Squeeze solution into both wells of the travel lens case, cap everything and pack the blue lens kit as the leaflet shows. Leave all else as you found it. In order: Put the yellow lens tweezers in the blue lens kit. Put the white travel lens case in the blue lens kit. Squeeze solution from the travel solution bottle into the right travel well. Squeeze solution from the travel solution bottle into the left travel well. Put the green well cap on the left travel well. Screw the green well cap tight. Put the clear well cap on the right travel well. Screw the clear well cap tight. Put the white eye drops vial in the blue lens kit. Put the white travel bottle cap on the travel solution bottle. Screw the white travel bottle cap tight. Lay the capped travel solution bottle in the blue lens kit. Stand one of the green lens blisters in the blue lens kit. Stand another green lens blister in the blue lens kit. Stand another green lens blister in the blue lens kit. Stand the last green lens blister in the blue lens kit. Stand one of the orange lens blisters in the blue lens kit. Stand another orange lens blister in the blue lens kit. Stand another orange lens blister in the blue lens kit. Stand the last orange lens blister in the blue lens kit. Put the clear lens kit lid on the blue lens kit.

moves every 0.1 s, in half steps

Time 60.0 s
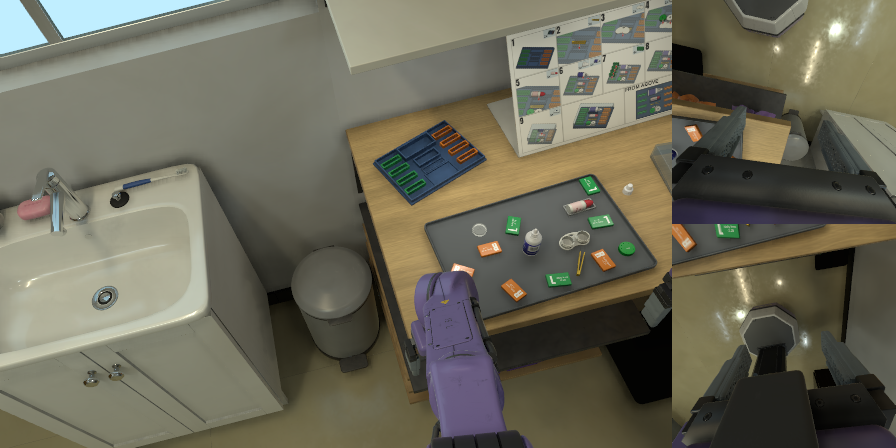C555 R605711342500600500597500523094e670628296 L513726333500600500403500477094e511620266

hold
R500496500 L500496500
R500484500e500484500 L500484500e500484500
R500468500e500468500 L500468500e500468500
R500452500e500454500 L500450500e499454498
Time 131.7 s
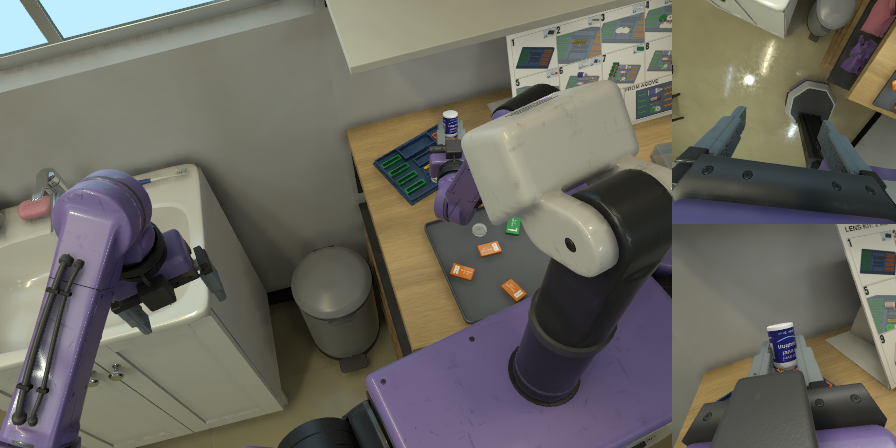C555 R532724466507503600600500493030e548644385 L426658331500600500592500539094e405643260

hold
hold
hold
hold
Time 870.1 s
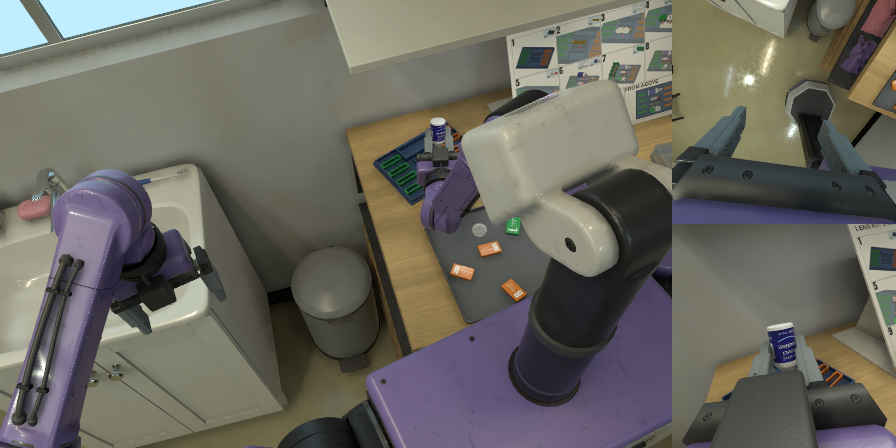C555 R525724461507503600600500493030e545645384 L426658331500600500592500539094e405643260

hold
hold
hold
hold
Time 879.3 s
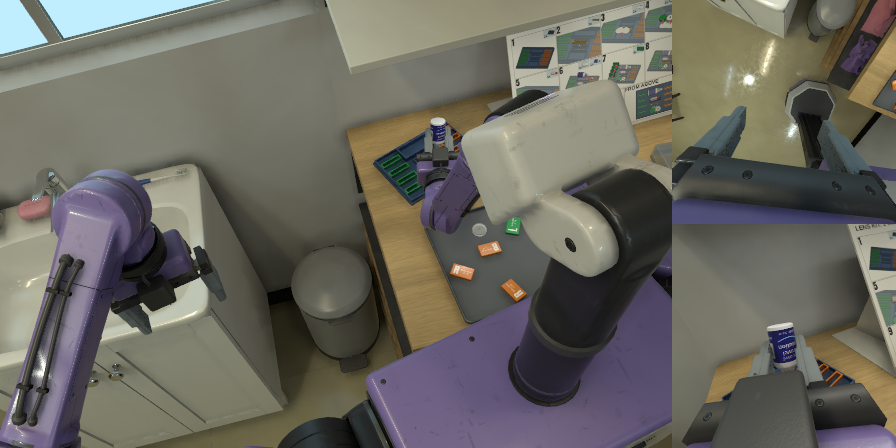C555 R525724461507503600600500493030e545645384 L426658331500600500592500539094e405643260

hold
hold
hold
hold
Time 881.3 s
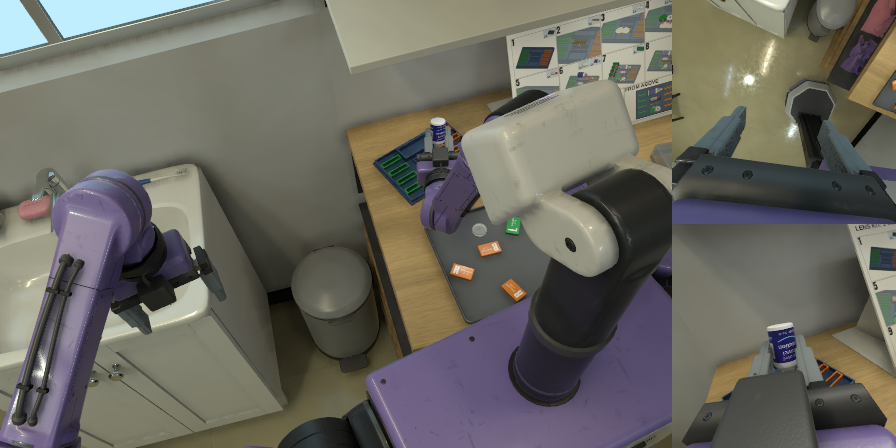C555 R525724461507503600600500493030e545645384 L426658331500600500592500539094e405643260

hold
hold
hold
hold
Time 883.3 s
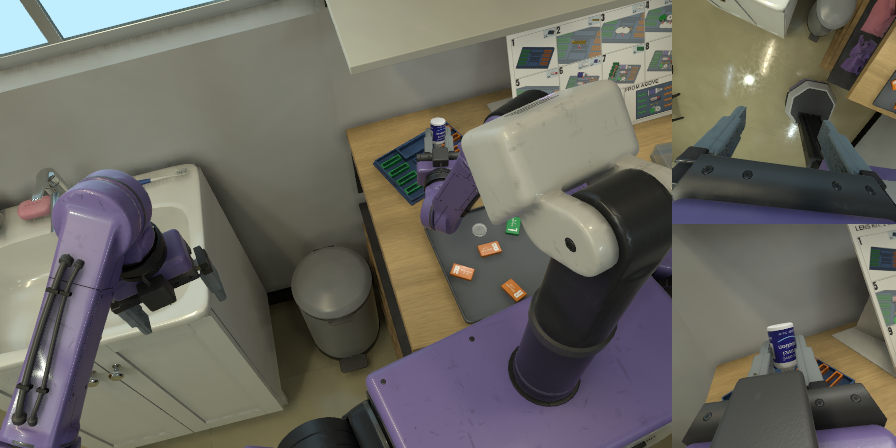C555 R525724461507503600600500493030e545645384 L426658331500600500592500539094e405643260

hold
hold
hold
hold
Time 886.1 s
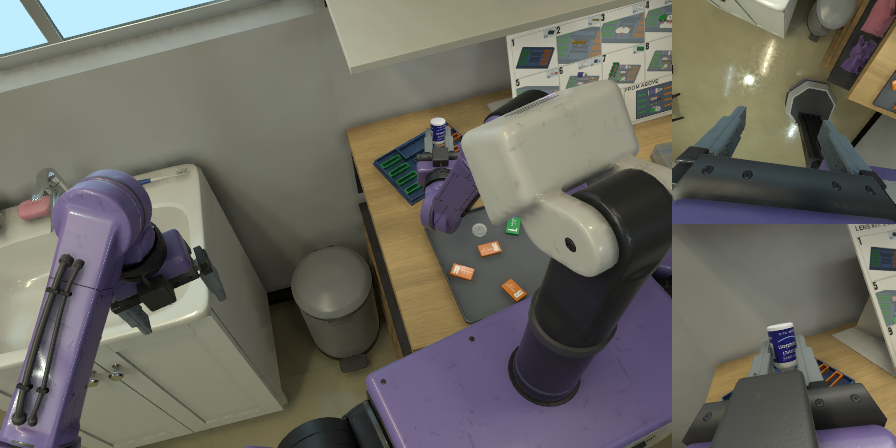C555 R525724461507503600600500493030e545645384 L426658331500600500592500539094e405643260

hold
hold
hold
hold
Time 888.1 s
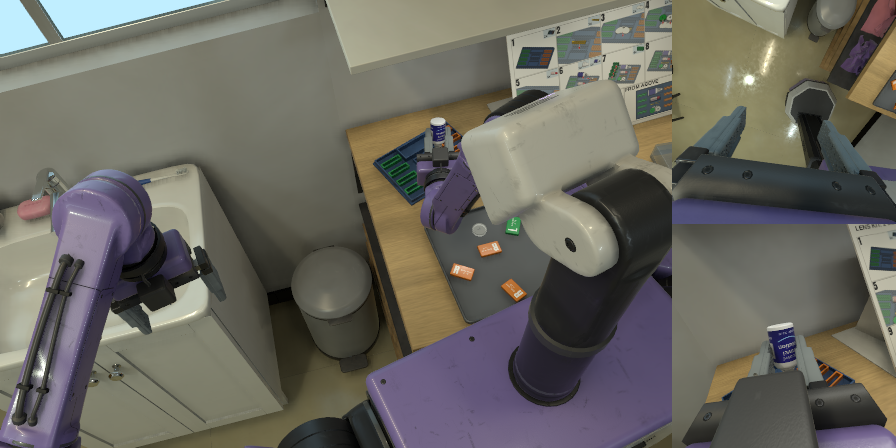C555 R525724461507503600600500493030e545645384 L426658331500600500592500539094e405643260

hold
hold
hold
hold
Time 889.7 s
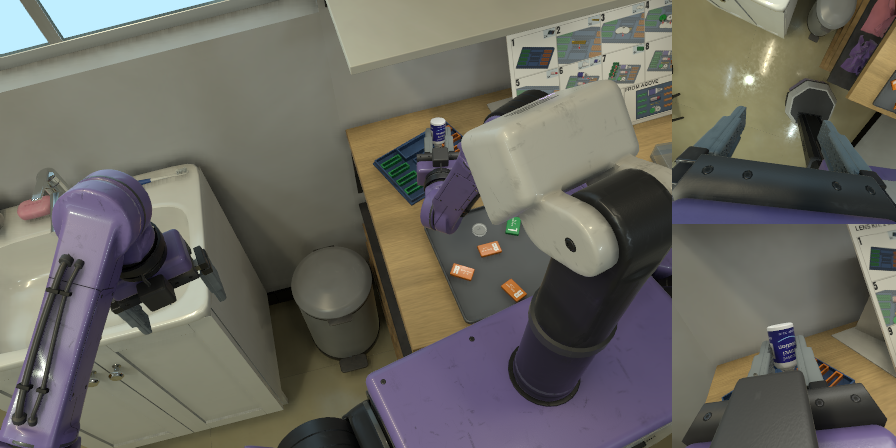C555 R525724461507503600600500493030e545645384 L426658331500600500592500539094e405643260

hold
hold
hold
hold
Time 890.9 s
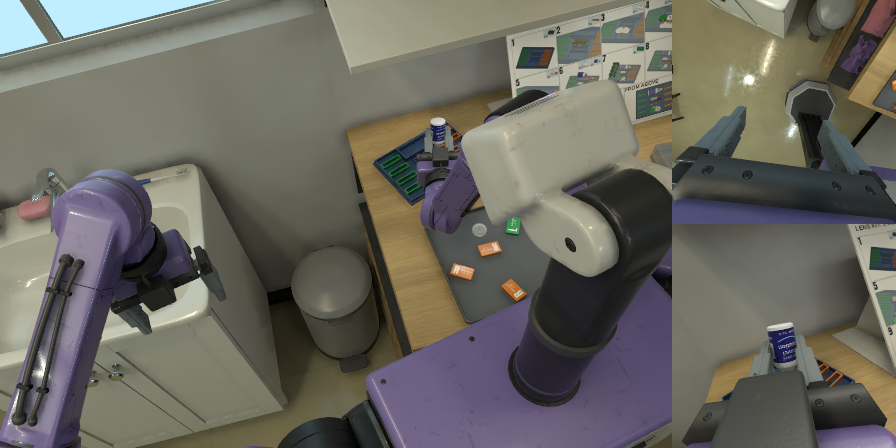C555 R525724461507503600600500493030e545645384 L426658331500600500592500539094e405643260

hold
hold
hold
hold
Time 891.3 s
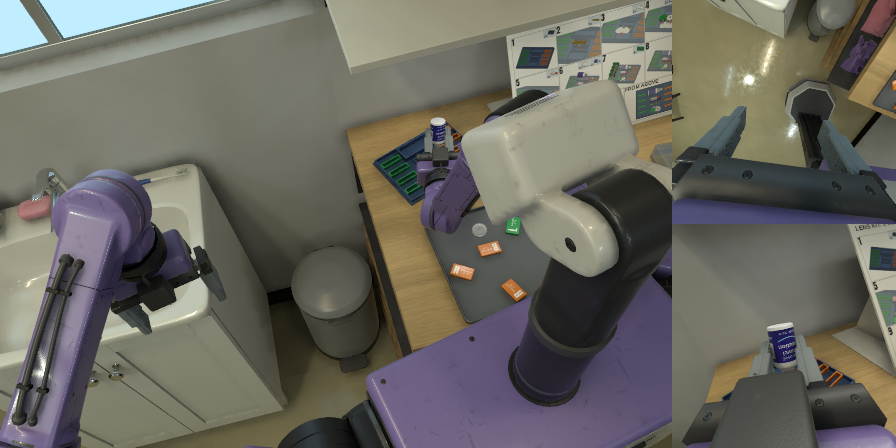C555 R525724461507503600600500493030e545645384 L426658331500600500592500539094e405643260

hold
hold
hold
hold
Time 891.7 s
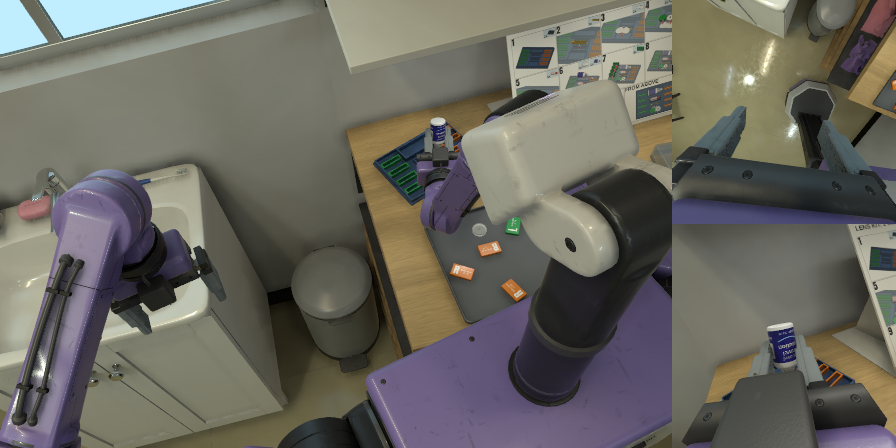C555 R525724461507503600600500493030e545645384 L426658331500600500592500539094e405643260

hold
hold
hold
hold
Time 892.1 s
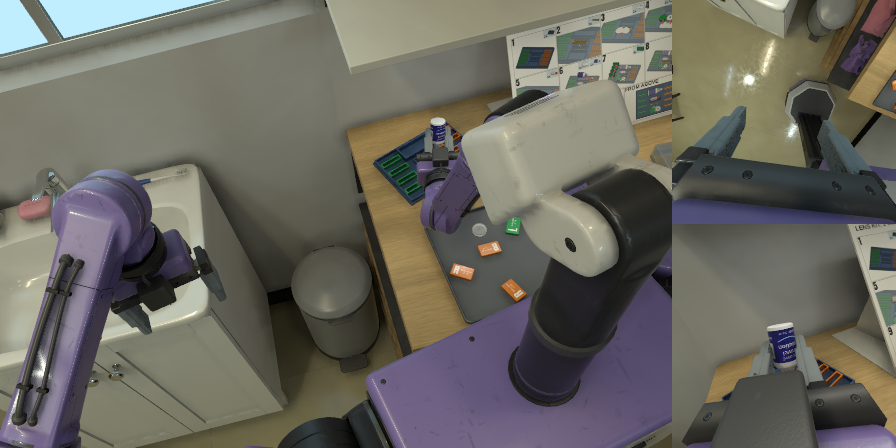C555 R525724461507503600600500493030e545645384 L426658331500600500592500539094e405643260

hold
hold
hold
hold
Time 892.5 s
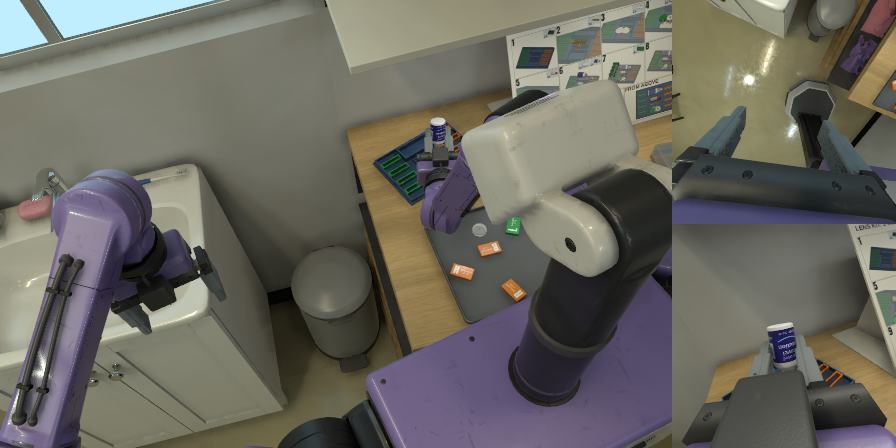C555 R525724461507503600600500493030e545645384 L426658331500600500592500539094e405643260

R509500500501500515500
R521502499501500535500
R539506497503502563500e529496519
R551508496505502584500e542498527
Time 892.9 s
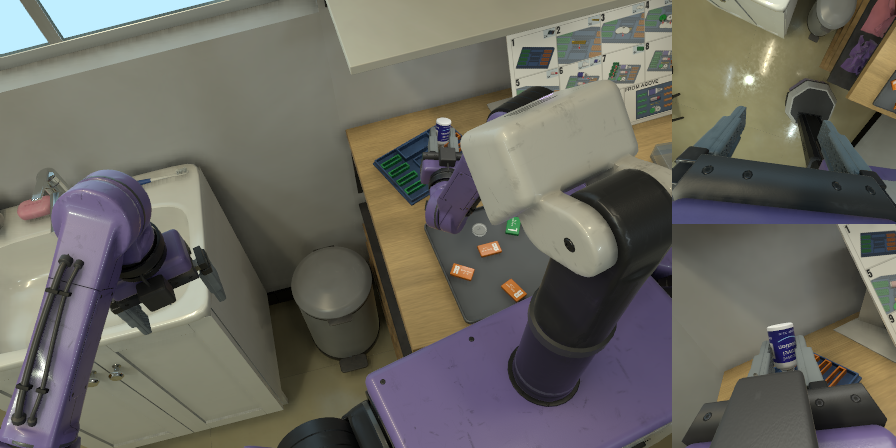C555 R528724461506504600598519493030e548644385 L426658331500600500592500539094e405643260

R554514496506504597500e548506530
R555518498507504599500e550510530
R550524498507504599500e550520530
R543526497508502600500e551524529
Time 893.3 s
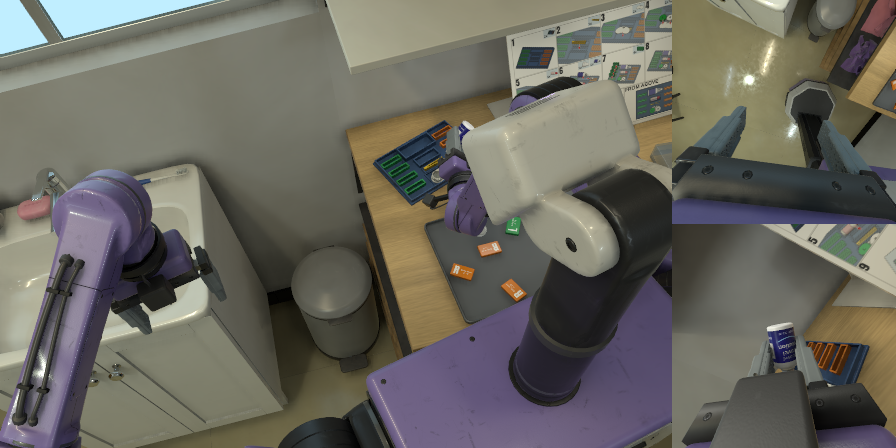C555 R538727461507504600569572493030e556646390 L426658331500600500592500539094e405643260

R536530496506502601500e553530528
R530532497505502599500e550536525
R520532499505504595500e548538521
R513530500506504588500e539540517
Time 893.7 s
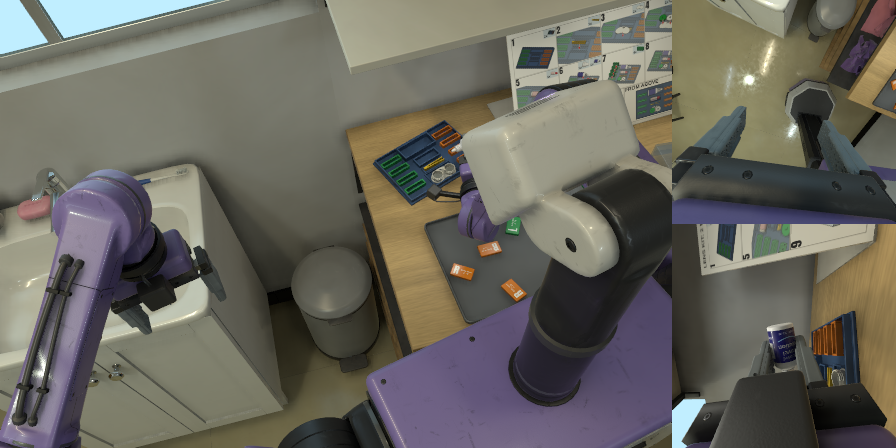C555 R543733460506504600514599496030e566652395 L426657331500600500592500539094e405643260

R506524499504502569500e530534512
R504516498503500547500
R502510499500500524500
hold
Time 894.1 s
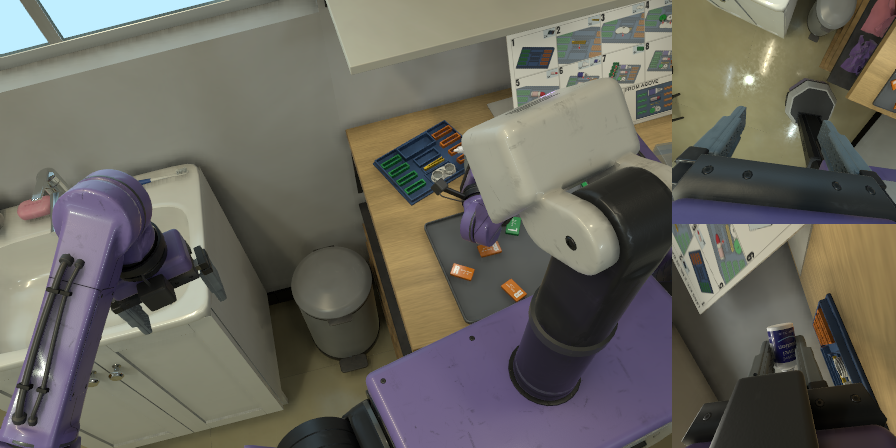C555 R544737460506504600480598498030e570656397 L426658331500600500592500539094e405643260

R500500500501500502500
hold
hold
R507492488495506513500
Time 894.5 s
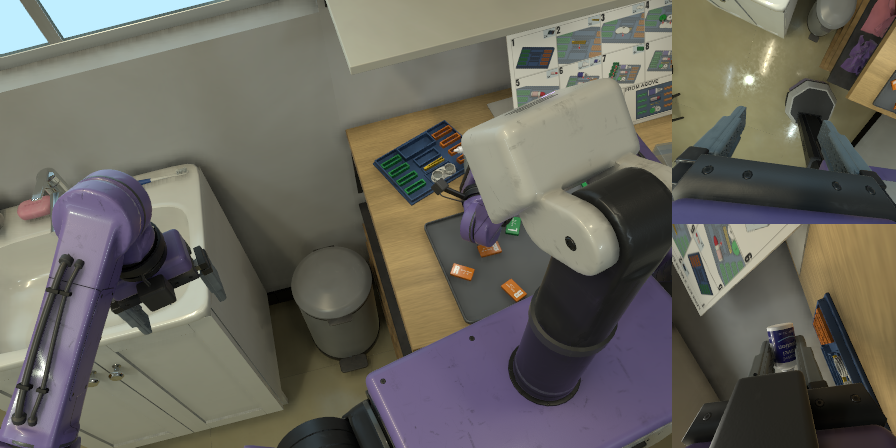C555 R544737460506503600479598498030e570656397 L426658331500600500592500539094e405643260

R516486473487514528500
R527480449481528549500e549456505
R536482432477542564500e563462506
R544488421482554573500e564474505
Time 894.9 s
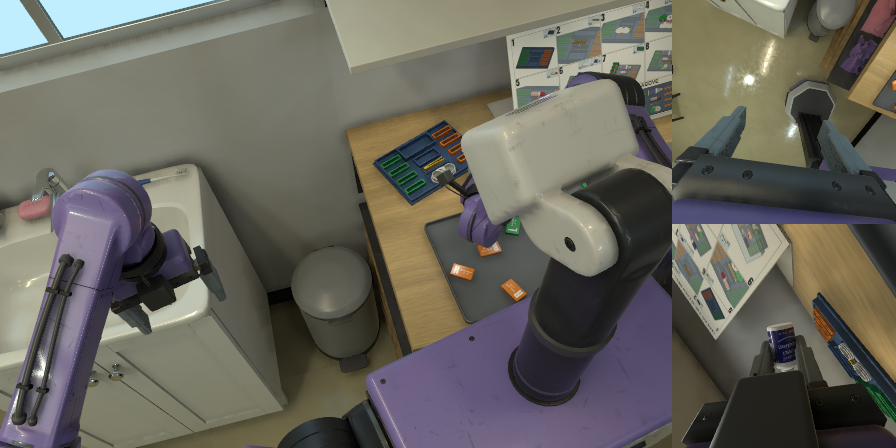C555 R548734452518517597454589493030e577650397 L426658331500600500592500539094e405643260

R547494418486560573500e555484503
R548498415495568569500e534494501
R547498413502574564500e518492500
R546498411510578557500
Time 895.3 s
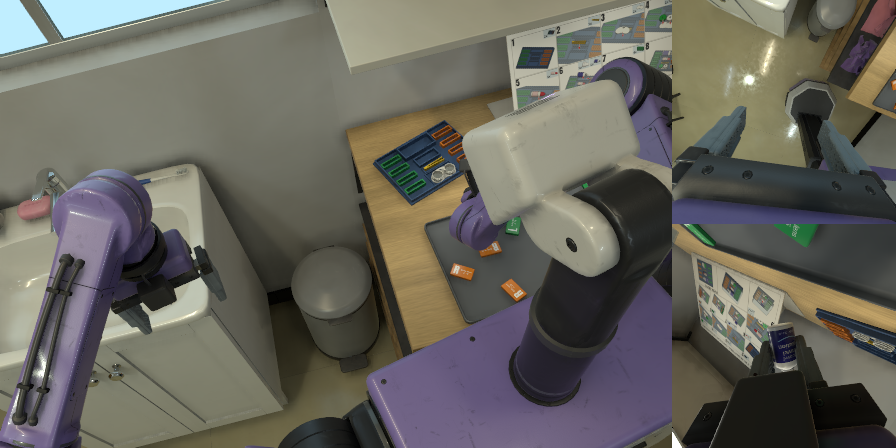C555 R557733437543535583421560515030e585648398 L426657331500600500592500539094e405643260

R546496411518580551500
R547494409528584544500
R546494407535584536500
R546496407544584528500e424472481
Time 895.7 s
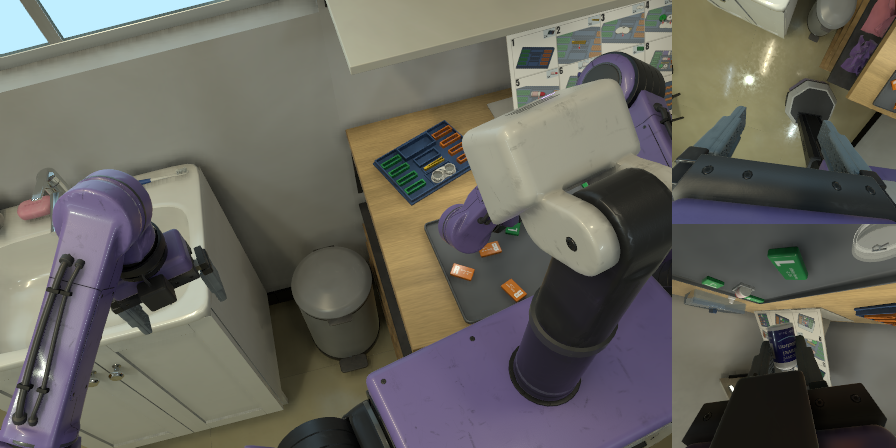C555 R565732421567541562426530560030e578643396 L426658331500600500592500539094e405643260

R545504410547582520500e422488480
R539526424545570512500e426514484
R528544442537552504500
R517552465522530500500
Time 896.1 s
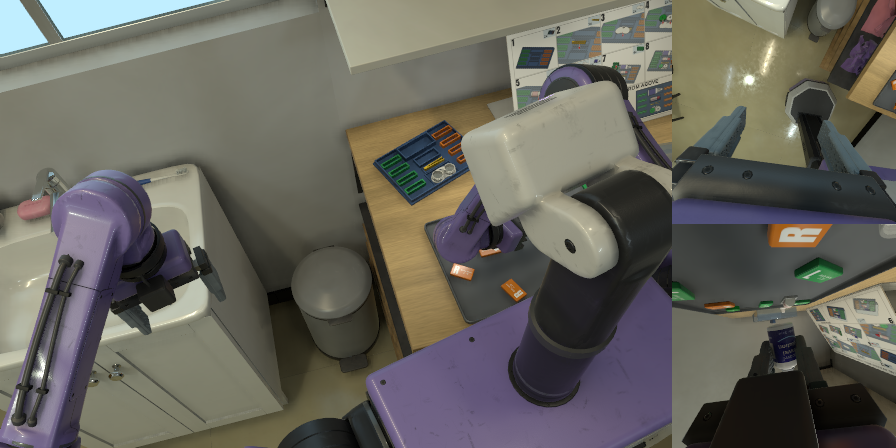C555 R571735408584535540455505589030e565644393 L426657331500600500592500539094e405643260

R507542483
R502526495503504501500
hold
hold
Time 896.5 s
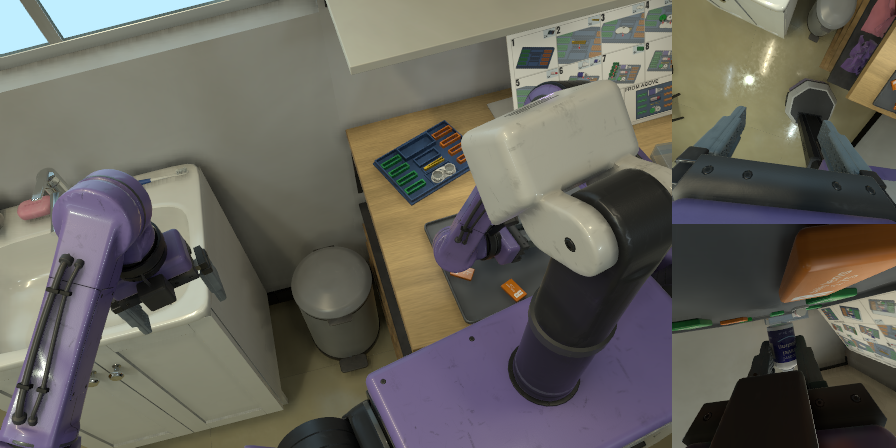C555 R573742405588532535464499593030e561649393 L426657331500600500592500539094e405643260

hold
hold
R500504500
R500510500
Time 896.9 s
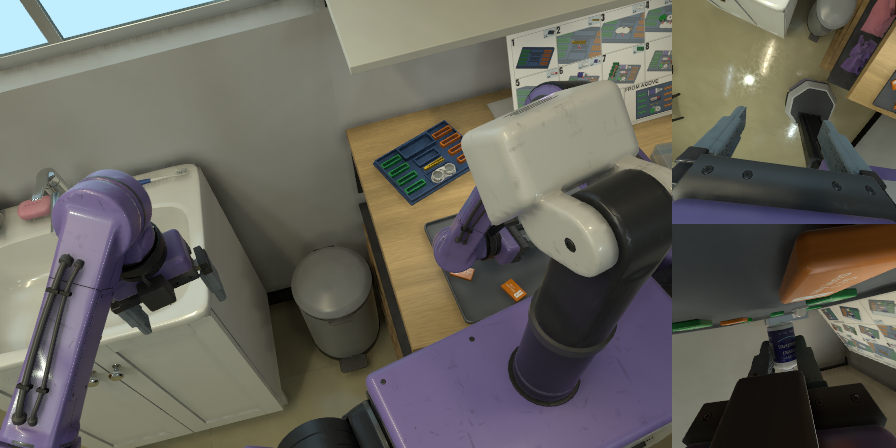C555 R573742405588533535464499593030e561649393 L426658331500600500592500539094e405643260

R500516500
R500520500
R500522500
R500522500e502524504
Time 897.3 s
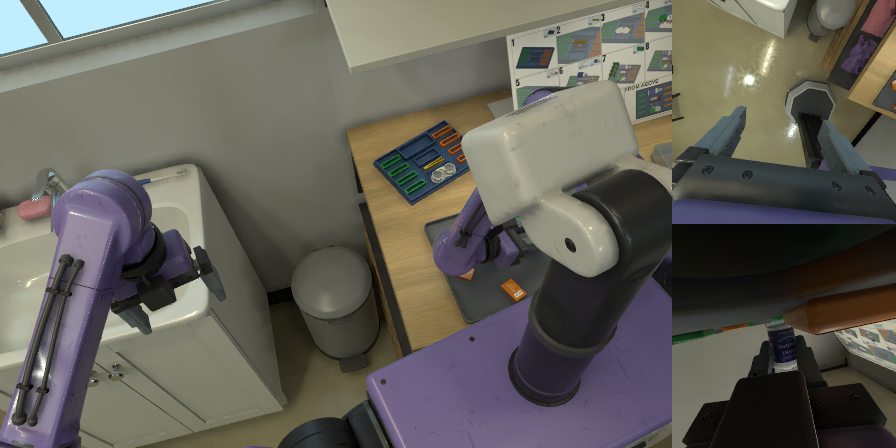C555 R573745405588532535464499593030e560652393 L426658331500600500592500539094e405643260

R500516500
hold
R500504500
hold
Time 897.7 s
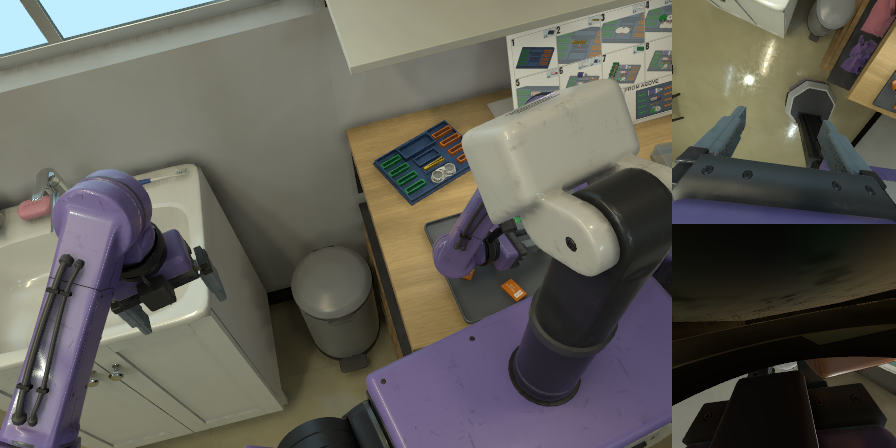C555 R573747405588532535463499593030e561654393 L426657331500600500592500539094e405643260

hold
hold
R500502500498500501520
hold
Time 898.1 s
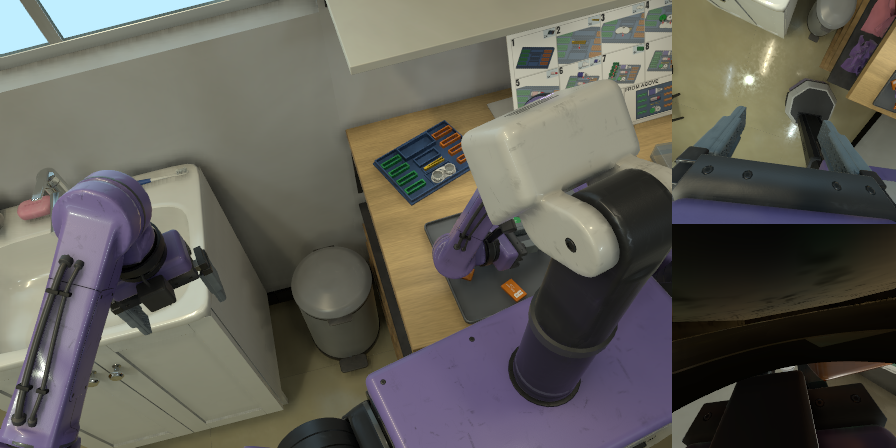C555 R573747405588532535463499593032e560654393 L426658331500600500592500539094e405643260

hold
hold
hold
hold
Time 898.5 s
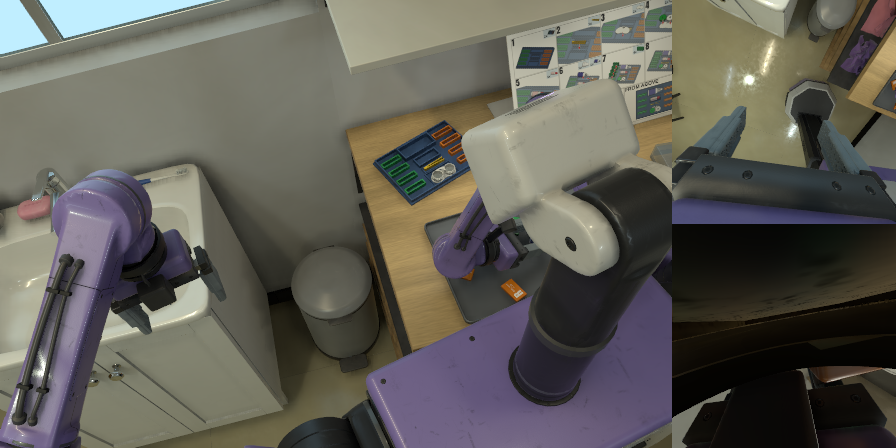C555 R573747405588532535463500593050e561654393 L426658331500600500592500539094e405643260

R488484494
R475464490503500501500
R459430484508504507500
R456406483519510516500e497408479
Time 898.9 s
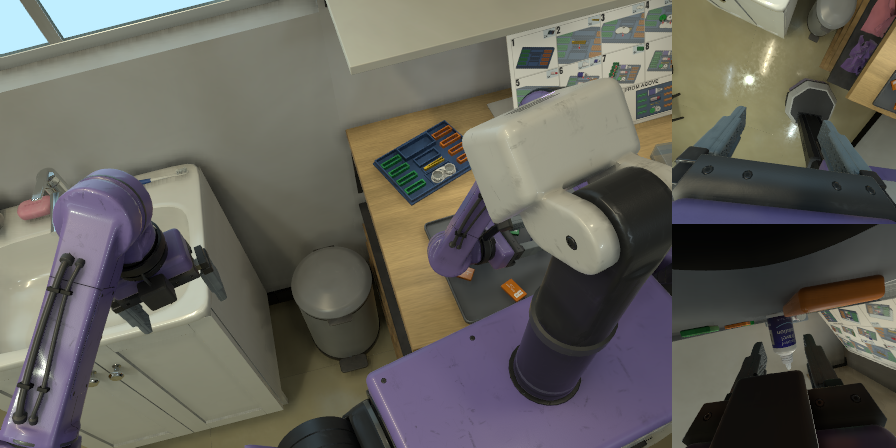C555 R570744404588533535463499593050e558649392 L426657331500600500592500539094e405643260

R487406495540522536500e537390485
R524422508557534555500e576388488
R553448519569546567500e604398490
R560468520570554568500e614418488
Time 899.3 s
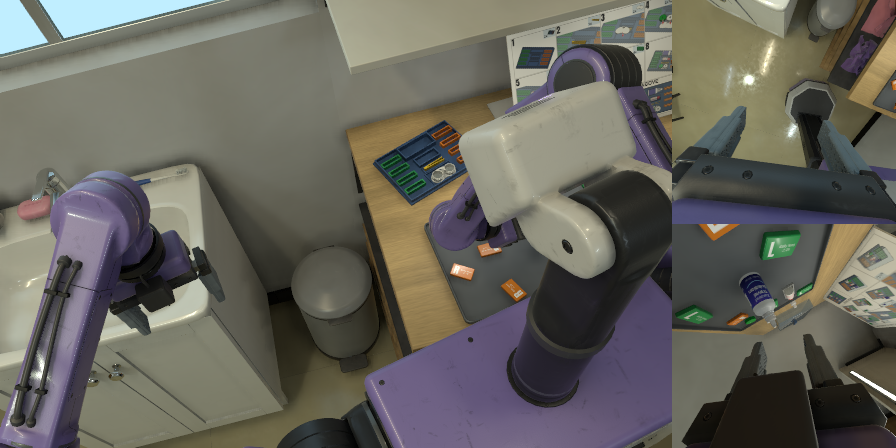C555 R570727404582548532487461591050e569629389 L426658331500600500592500539094e405643260

R560484523568560567500e619438485
R557492526565564566500e624452481
R557498531560568565500e627466477
R557504531557574564503e630476471
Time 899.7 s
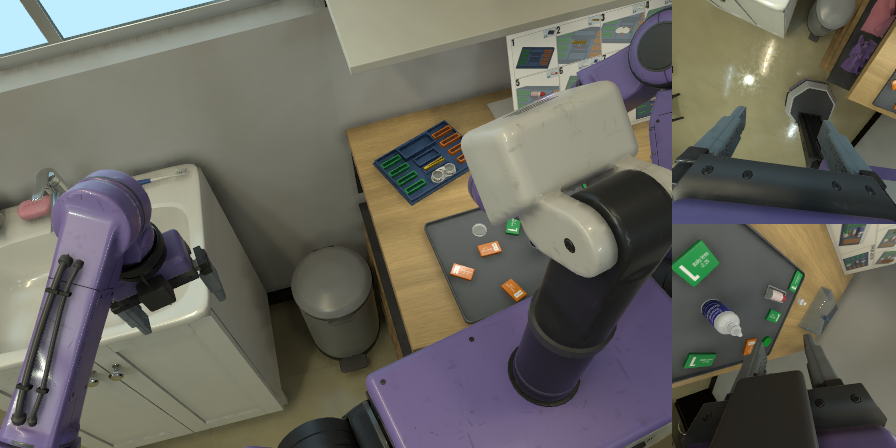C555 R581725409568568527542434562050e592619386 L426658331500600500592500539094e405643260

R558508528552578562500e629488465
R558510523546582560496e628498457
R555510514541586558500e624504449
R554512505537590555500e619512443
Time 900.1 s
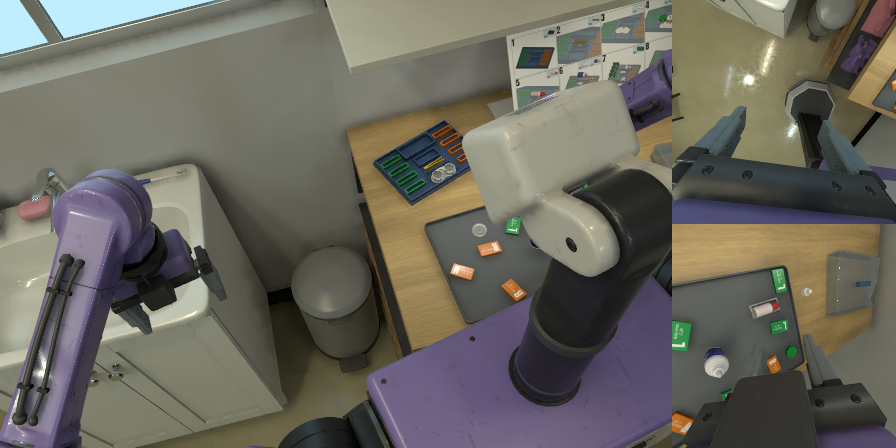C555 R591726413551584519584447509050e615618379 L426657331500600500592500539094e405643260

R555514498534592552500e611518436
R554516492529596551500e601520432
R552518484521598550500e559490434
R550522474513600547500e510456447
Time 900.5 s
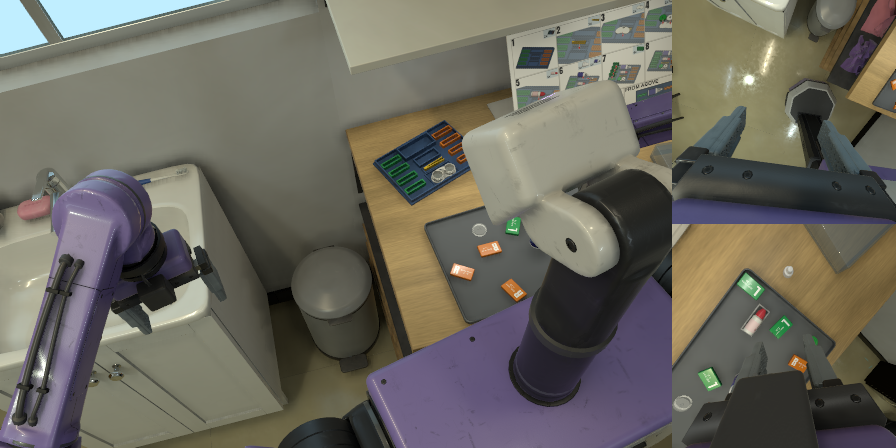C555 R601729412530595511584480449050e633620367 L426657331500600500592500539094e405643260

R551528458507602543500e468434460
R550536443504602540503e453436476
R545544432499594536500e456456492
R540550430496578529495e470480508
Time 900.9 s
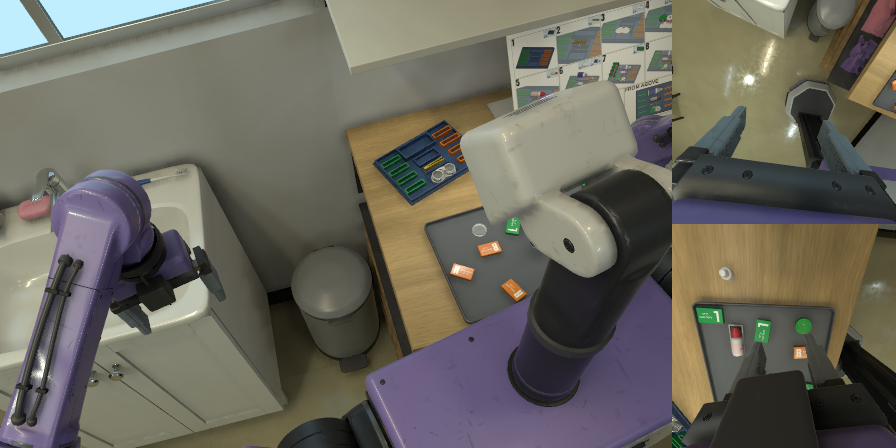C555 R610736402508600502539499408053e626610362 L426658331500600500592500539094e405643260

R527550449495550518500e477500522
R514540473498526510500e479508530
R503524492e483508526
R499510498e491504513
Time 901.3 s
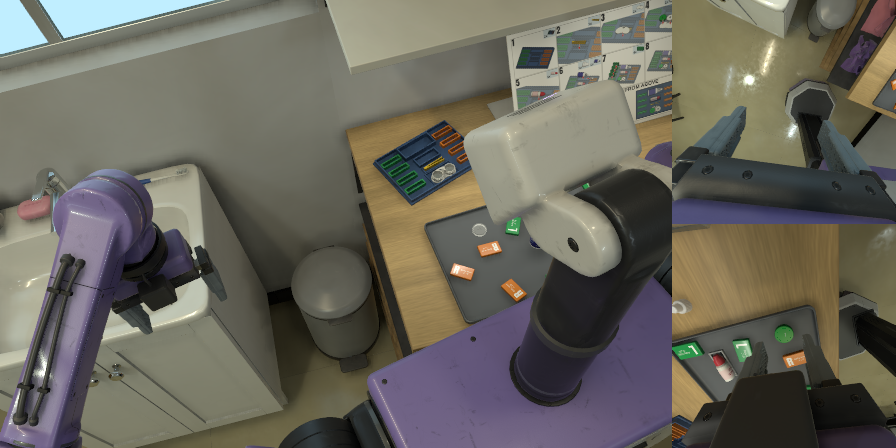C555 R613743396500600500517500401048e623610366 L426657331500600500592500539094e405643260

Re497502504
hold
hold
hold
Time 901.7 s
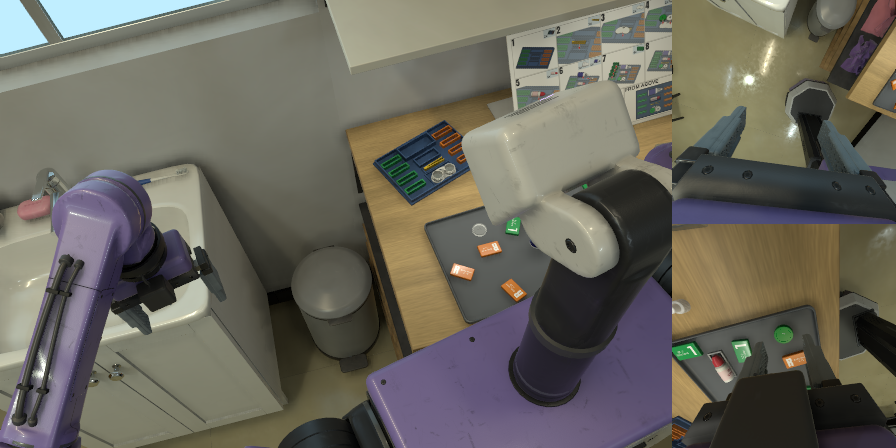C555 R613744396500600500517500401048e622611366 L426657331500600500592500539094e405643260

hold
hold
hold
hold
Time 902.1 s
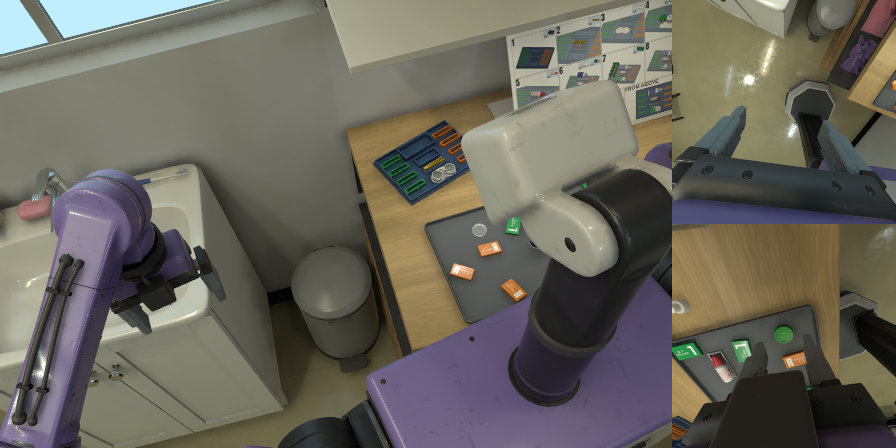C555 R613744396500600500517500401048e622611366 L426658331500600500592500539094e405643260

R498514501
R498528501501500497500
R497544499
R498548501
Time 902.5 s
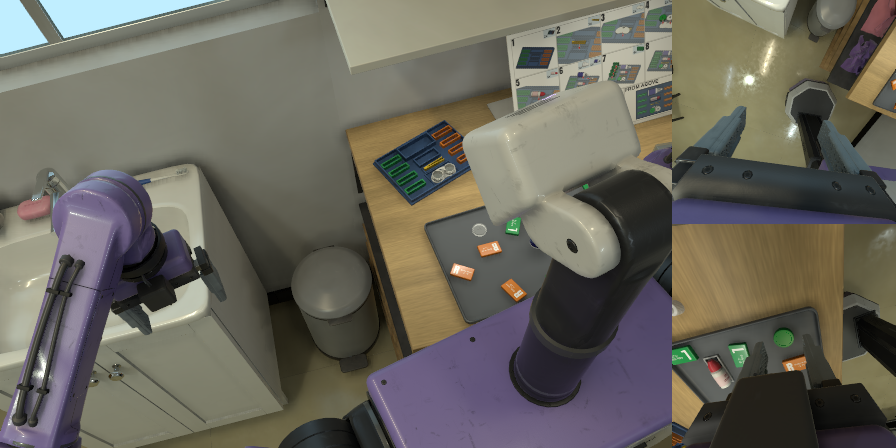C555 R613747396500600500517500401048e619613371 L426657331500600500592500539094e405643260

R498542501
R500530500
R502516499
hold
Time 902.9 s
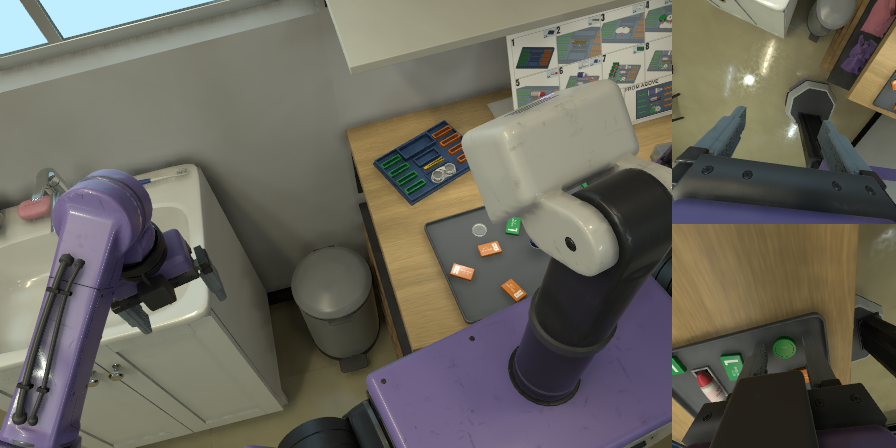C555 R613754396501600500517500401048e616617377 L426657331500600500592500539094e405643260

R499502498
hold
hold
R500500500500500500497
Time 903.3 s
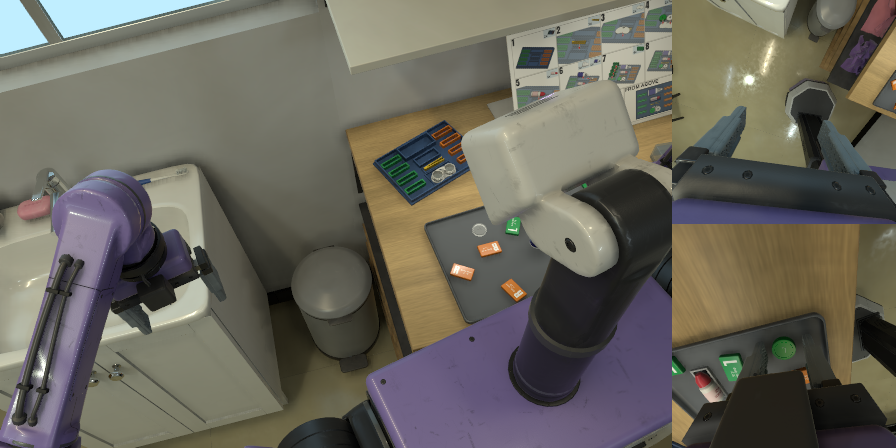C555 R613754396501600500517500401048e616618378 L426658331500600500592500539094e405643260

hold
R500500500500500500497
R500500500500500500497
R500500500500500500497
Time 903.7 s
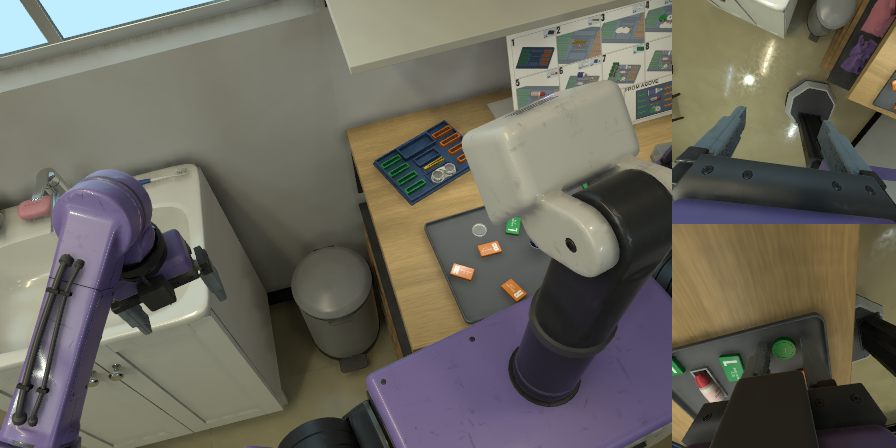C555 R613755396501600500517500401042e616618378 L426657331500600500592500539094e405643260

R500500500500500500497
R500500500500500500497
R500500500500500500497
R500500500500500500497
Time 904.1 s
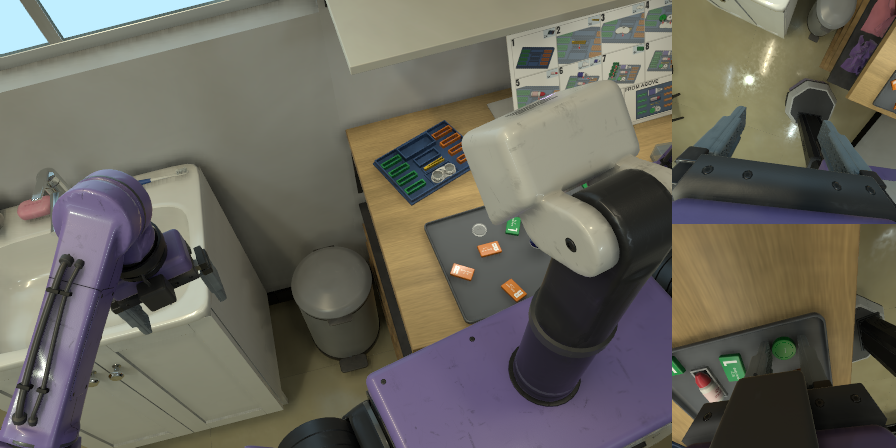C555 R613755396501600500517500401036e616618378 L426657331500600500592500539094e405643260

R500498500500500500497
R500498500500500500497
R500500500500500500497
R500500500500500500497
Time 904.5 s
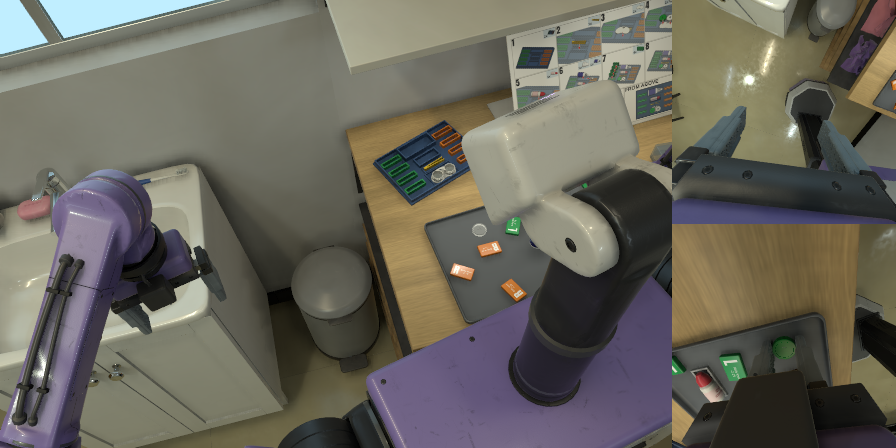C555 R613754396501600500517500401030e616617378 L426658331500600500592500539094e405643260

hold
hold
hold
R500480500e520488477
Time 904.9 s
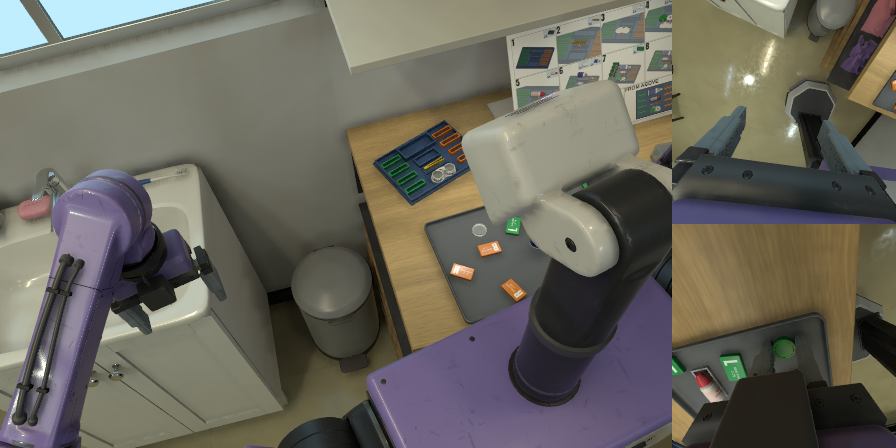C555 R613754396501600500517500401030e616617378 L426658331500600500592500539094e405643260

R495460504500494500500e529474459
R477442526500468500500e538472449
R453436551498436501500
R427448570498406501500
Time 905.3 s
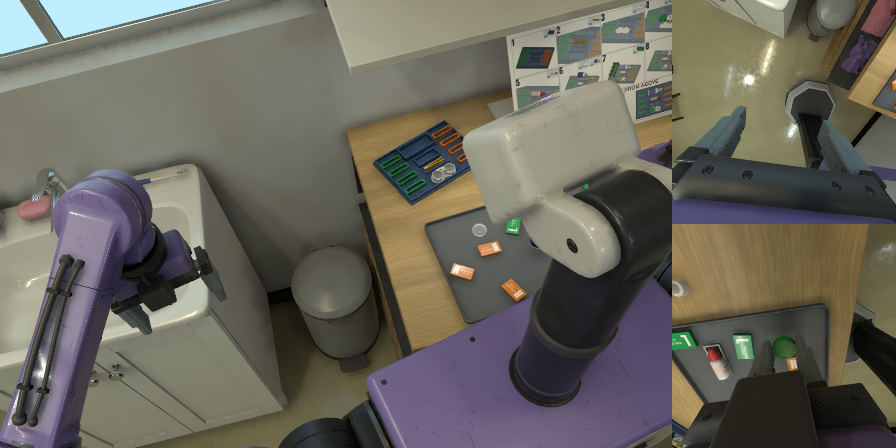C555 R609746400501600500534500406030e622613370 L426657331500600500592500539094e405643260

R411466578498388501500e529530506
R399482572500380500500e516546530
R391488565500380500500e506552541
R386492554500380500500e490550549
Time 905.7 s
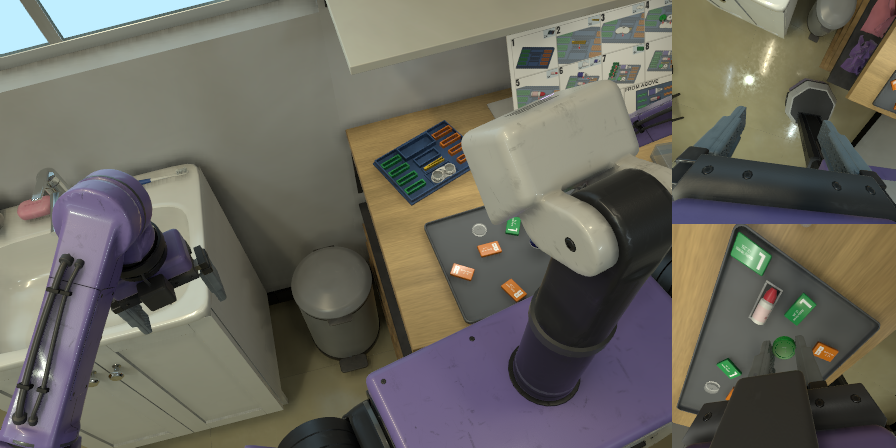C555 R594741412501600500583499444030e625620373 L426657331500600500592500539094e405643260

R379492544500380500500e475550554
R373494536501378502500
R371494531499378503500
R370494529499378503500
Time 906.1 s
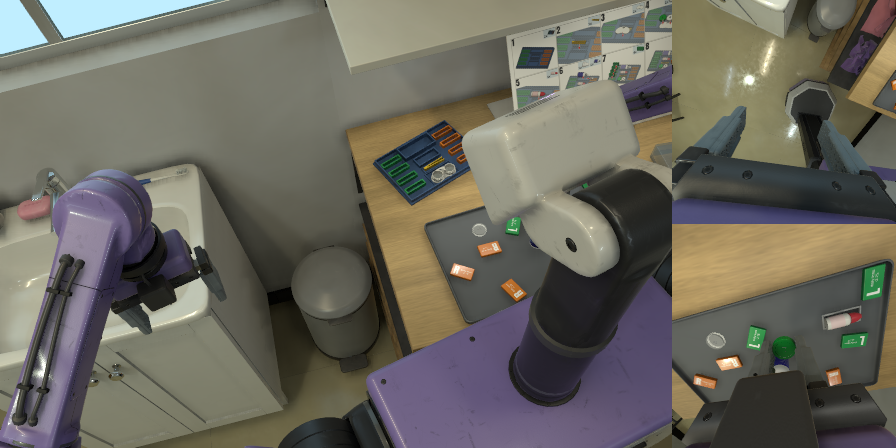C555 R570739421501600500596499526030e619628383 L426657331500600500592500539094e405643260

R370494529499378503500e430538549
R368496530501378502500e427542546
R371496533501378502500e425548542
R377498543499380503500
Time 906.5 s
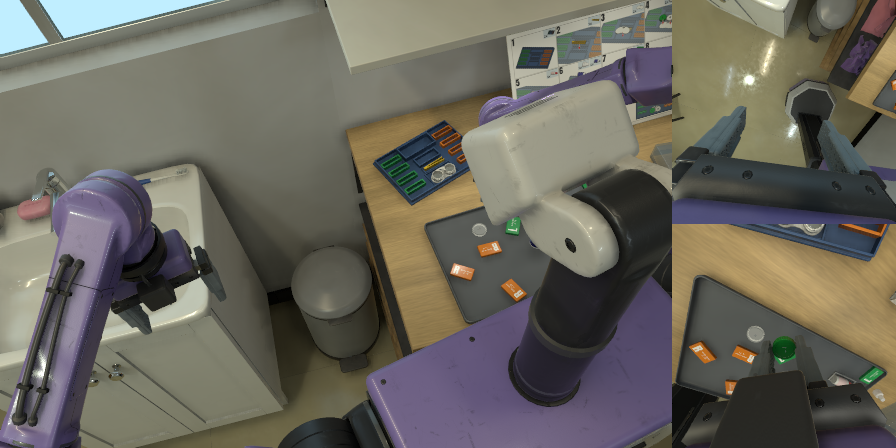C555 R549738426501600500559499581030e605635392 L426657331500600500592500539094e405643260

R388500558499380503500
R406504582499382503500
R425512602501388502500
R448524605501406502500e425586516
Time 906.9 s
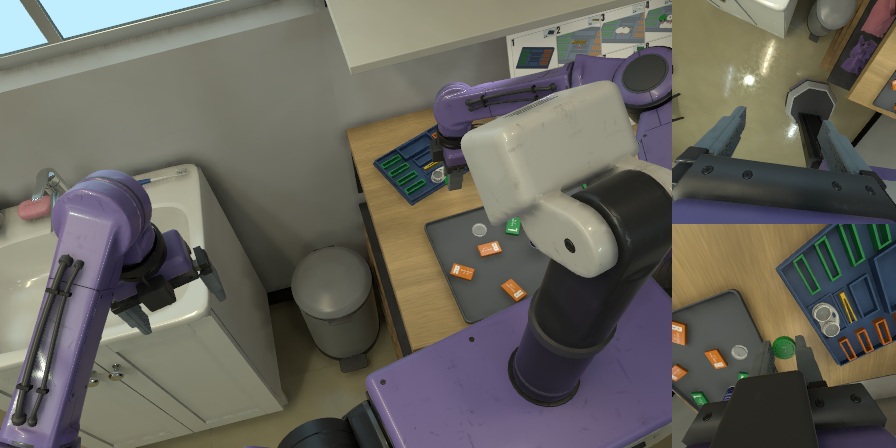C555 R529739440501600499480501598030e590646397 L426658331500600500592500539094e405643260

R466536592501426502500
R484542559503456501500
R492538530504478503500
R496524511
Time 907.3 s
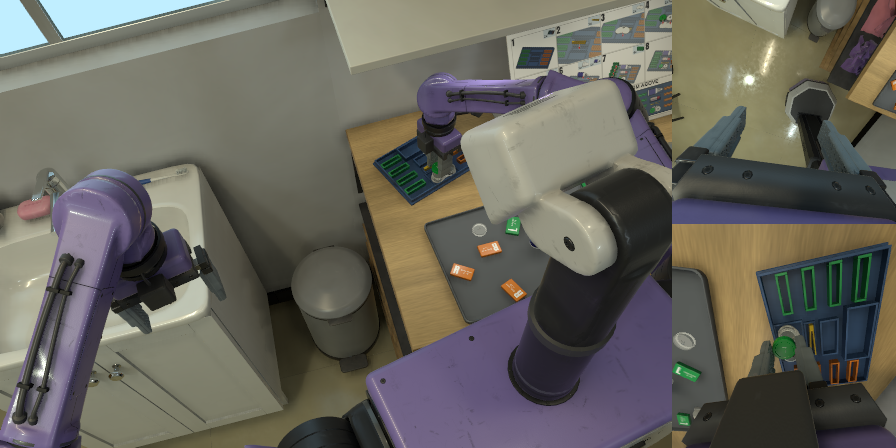C555 R525745452500600499448501585030e580659398 L426658331500600500592500539094e405643260

hold
hold
R500502500
hold
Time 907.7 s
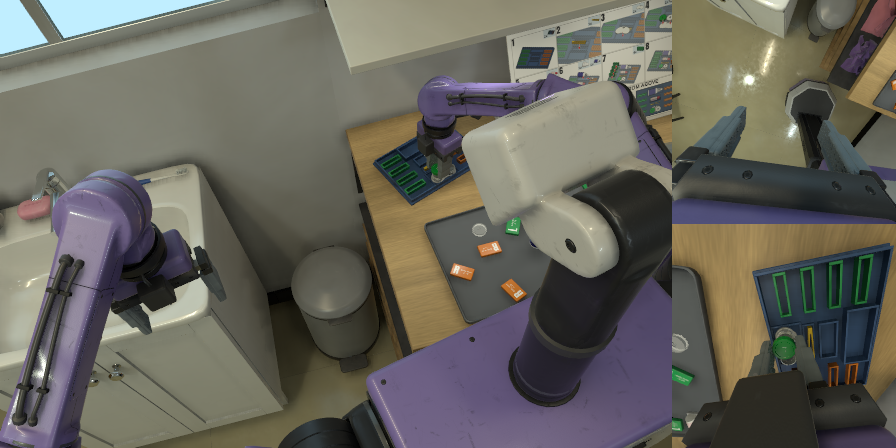C555 R525746453500600500447500585030e580659398 L426657331500600500592500539094e405643260

hold
R501504502
R502510504
R501516502
